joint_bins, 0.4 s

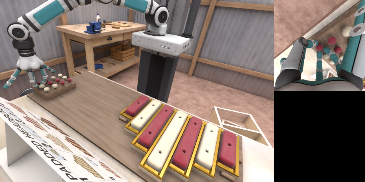R joints 27 69 53 0 59 -117, 690 -324 74, 0 0 -100, 0 100 0, 25, tips 0 -21 147, 113 -36 129, 12 17 147, -12 17 147, -113 -37 129. Torso joints 718. Base. Camera 961 424 474, -73 -41 -54, -54 84 9

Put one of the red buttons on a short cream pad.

128 128 128 128 128 128 11 128 130 126 127 129 129 127 126 126 129 126 126 130 128 129 128 128 128 128
